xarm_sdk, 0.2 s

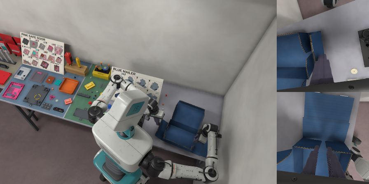R 482 -302 75, -5 20 -98, -96 -28 -1, 24. L 392 -16 94, 8 -25 -97, -29 92 -26, 0. Base. Camera -284 -373 1696, 41 34 -84, 66 -75 2
right.set_servo_cartesian([482.3, -302.5, 75.5, -179.6, 11.8, -73.6])
right.set_gripper_position(157)
left.set_servo_cartesian([391.9, -15.9, 94.2, -165.0, 0.0, -162.7])
left.set_gripper_position(0)
base.move(0.0, 0.0, 0.0)

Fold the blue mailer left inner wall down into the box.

right.set_servo_cartesian([480.9, -303.4, 63.7, -180.2, 11.9, -73.6])
right.set_gripper_position(169)
left.set_servo_cartesian([402.5, -43.6, 107.8, -169.7, 0.1, -162.6])
left.set_gripper_position(133)
base.move(-0.1, 0.1, 0.0)
